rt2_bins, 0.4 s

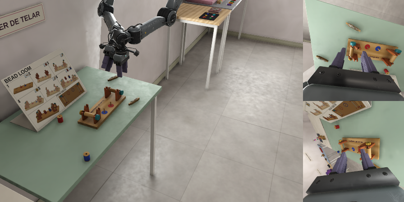R 573 -61 184, 71 3 -70, -70 -2 -71, 43. L 597 66 195, 0 0 -100, 100 3 0, 49. Base. Camera 1779 797 952, -75 -35 -57, -43 90 1

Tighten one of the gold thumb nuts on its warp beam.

0 128 128 125 128 128 128 138 128 128 125 128 128 128 123 128 128 128
